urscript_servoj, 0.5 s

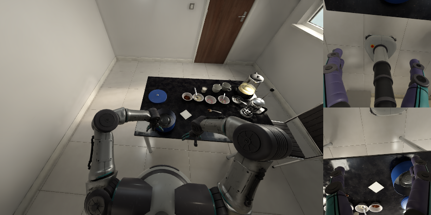R joints 149 11 17 120 -32 -36 -54, 291 -146 283, 0 0 -100, 0 100 0, 83, tips 0 -50 96, 8 49 97, -8 49 97. L joints 115 17 51 96 114 59 -26, 348 71 239, 0 0 -100, 0 -100 0, 83, tips 0 50 96, 8 -49 97, -8 -49 97. Torso joints 408. Camera 54 6 879, 60 5 -80, 8 -100 0
servoj([2.6012, 0.1944, 0.3015, 2.1030, -0.5558, -0.6302, -0.9379]) # right
rq_move(0) # right
set_thumb([0.000, -0.050, 0.096]) # right
set_index([0.008, 0.049, 0.097]) # right
set_middle([-0.008, 0.049, 0.097]) # right
servoj([2.0133, 0.2981, 0.8850, 1.6781, 1.9984, 1.0282, -0.4593]) # left
rq_move(0) # left
set_thumb([0.000, 0.050, 0.096]) # left
set_index([0.008, -0.049, 0.097]) # left
set_middle([-0.008, -0.049, 0.097]) # left
set_torso([0.408])

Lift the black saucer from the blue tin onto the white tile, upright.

servoj([2.6020, 0.1962, 0.3026, 2.0992, -0.5546, -0.6353, -0.9409]) # right
servoj([2.0149, 0.2975, 0.8842, 1.6793, 2.0000, 1.0277, -0.4590]) # left
set_torso([0.375])
